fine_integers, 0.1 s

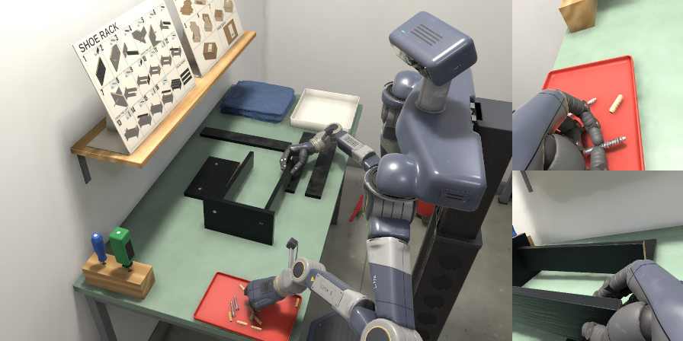R 422 -290 59, 11 83 -55, 98 1 21, 9, tips 16 35 124, 21 60 126, 6 57 125, -12 54 122, -26 54 109. L 362 253 12, 10 -26 -96, -93 -36 0, 0, tips 17 -37 106, 21 -53 108, 7 -45 63, -10 -43 56, -22 -42 51. Base. Camera 138 1000 1093, 24 -75 -62, -95 -31 0
42243,-28995,5936,-15726,-17807,-10688,900,1625,3464,12377,2099,5986,12561,619,5744,12516,-1211,5428,12159,-2579,5388,10875,36233,25290,1180,24457,-16719,3413,0,1709,-3697,10628,2103,-5267,10777,664,-4468,6296,-992,-4323,5618,-2218,-4178,5132,0,0,0

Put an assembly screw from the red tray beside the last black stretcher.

42239,-28941,5682,-15758,-17802,-10616,0,1549,8074,9479,1935,2899,10963,530,4334,11807,-1159,4599,11771,-2538,5326,10855,36810,23828,2625,23974,-17061,3137,53,1849,-4684,10137,2141,-4256,10146,663,-4470,6321,-1011,-4260,5587,-2187,-4174,5155,13,-4,-3
